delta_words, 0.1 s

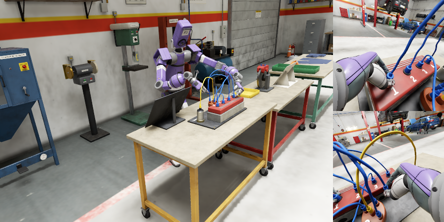R 308 583 1932, 68 73 6, 8 1 -100, 1, tips 14 35 124, 19 58 125, 6 44 67, -10 38 58. L 560 651 1999, -60 71 -36, -52 0 85, 7, tips 18 -31 124, 16 -61 125, 7 -45 63, -10 -38 59. Base. Camera 791, -2 35 93, 100 7 0

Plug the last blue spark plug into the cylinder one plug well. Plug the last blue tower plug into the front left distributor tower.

R right 1 near 1 close 1t504519493i501481492m500500500r500500500 L left 2 down 2 away 1 tipaway 1 close 7t499479492i503519493m500500500r500500500 B500500500
